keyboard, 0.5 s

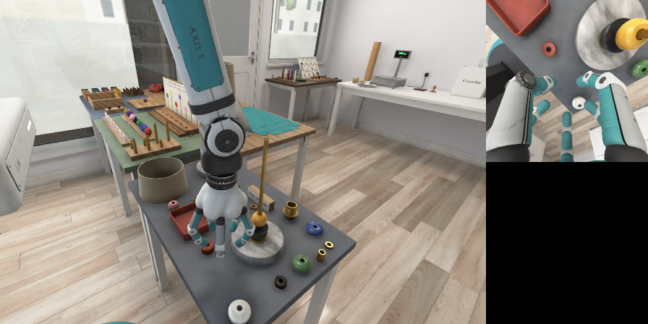R -33 399 378, 0 100 0, 61 0 -79, 62, tips 0 -39 147, 37 -12 147, 23 32 147, -23 31 146, -37 -12 146. Base. Camera 528, 2 48 88, 100 -4 0

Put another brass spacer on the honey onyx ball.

> d1 s1 x1 B 9 -123 0.1
